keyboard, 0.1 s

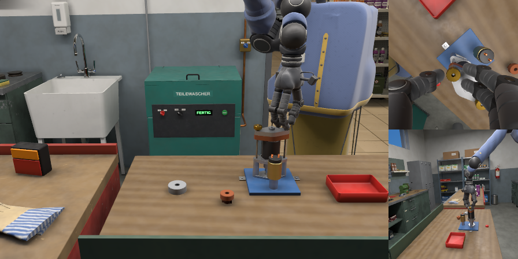R 292 367 1071, 0 100 0, -72 0 -69, 29, tips 0 -27 176, 15 25 178, -15 25 178. Base. Camera 578, -1 34 94, 100 2 0

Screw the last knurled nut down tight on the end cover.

> f2 x2 thumb 0 2 -1 index 0 -3 0 middle 0 -3 0
